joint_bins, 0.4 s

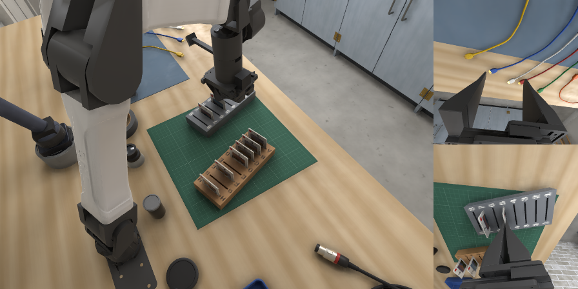R joints 25 24 89 67 90 98, 387 -98 879, 0 0 -100, 96 30 0, 1. L joints 1 25 78 78 91 1, 397 295 926, -1 2 -100, 1 100 2, 75. Camera 190 -535 1340, 22 55 -81, 87 -48 -9

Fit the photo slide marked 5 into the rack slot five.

128 128 128 128 128 128 51 128 128 128 128 128 128 255
